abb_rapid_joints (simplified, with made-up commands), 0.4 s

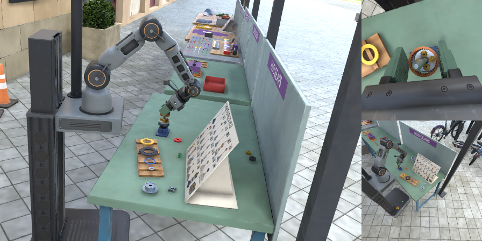R joints -3 38 107 14 78 11, 380 58 975, -66 20 -72, 29 96 0, 49. Torso joints 578. Base. Camera 227 -1645 1617, 13 92 -37, 99 -9 11
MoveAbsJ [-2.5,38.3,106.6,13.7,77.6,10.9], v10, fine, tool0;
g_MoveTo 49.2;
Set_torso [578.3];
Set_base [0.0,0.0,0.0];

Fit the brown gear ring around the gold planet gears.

MoveAbsJ [-2.5,39.8,106.3,13.8,76.5,10.7], v30, fine, tool0;
g_MoveTo 44.3;
